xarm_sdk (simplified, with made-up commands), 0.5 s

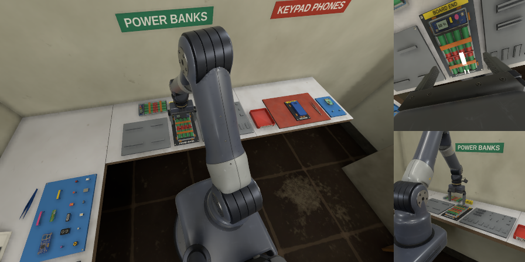R 516 43 874, -1 0 -100, -12 -99 0, 110. Base. Camera 9 132 1525, 53 -17 -83, -31 -95 0
arm.set_servo_cartesian([516.4, 43.5, 873.7, 179.8, 0.7, -6.7])
arm.set_gripper_position(850)
base.move(0.0, 0.0, 0.0)

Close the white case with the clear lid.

arm.set_servo_cartesian([509.5, 44.4, 902.4, 180.2, 0.1, -6.7])
base.move(-0.1, -0.1, 0.0)
